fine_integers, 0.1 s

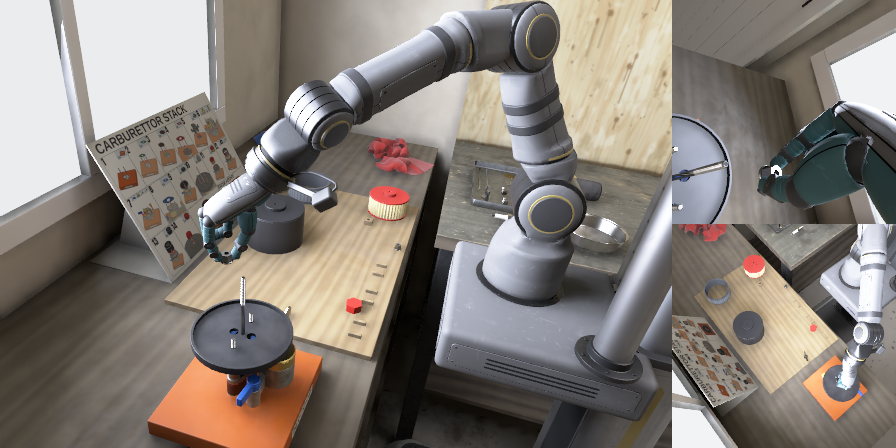R 470 301 1071, 11 -14 -98, 78 63 0, 2, tips 13 29 105, 13 50 106, 5 38 54. Base. Camera 209 779 1430, 21 -84 -49, -95 -29 9
46960,30101,107119,12854,26848,-1191,230,1284,2915,10492,1301,5026,10574,540,3785,5435,0,0,0

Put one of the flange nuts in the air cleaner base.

44353,33810,108753,10419,27924,-965,0,1367,3744,10265,1404,4236,10341,538,3782,5418,8,10,5
